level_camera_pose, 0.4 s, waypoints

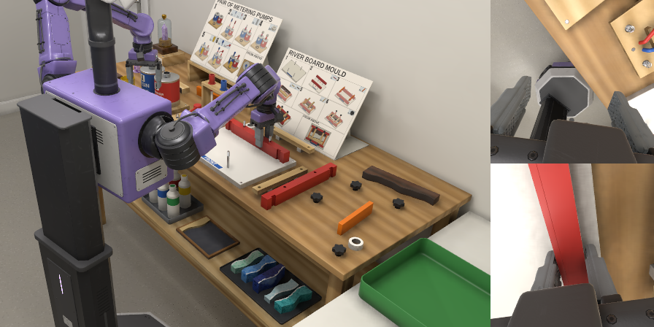R 99 910 1685, 0 100 0, 77 0 64, 32. L -336 772 1845, 0 100 0, 99 0 -12, 94. Base. Camera 958, 2 51 86, 100 -4 0
R525727671500600500577500564032 L416693711500600500599500488094 B500500500

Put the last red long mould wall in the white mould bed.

R525724671500600500577500564048
